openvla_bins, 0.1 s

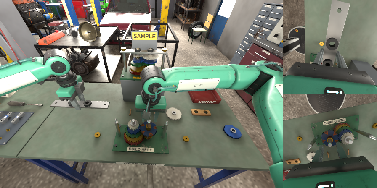R 35 108 501, 0 73 69, -100 -2 3, 42. L -284 44 530, 0 73 68, 4 -68 73, 39. Base. Camera 602, 0 -73 -68

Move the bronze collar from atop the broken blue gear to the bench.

128 135 135 128 128 128 97 128 128 128 128 128 128 69 128 128 128
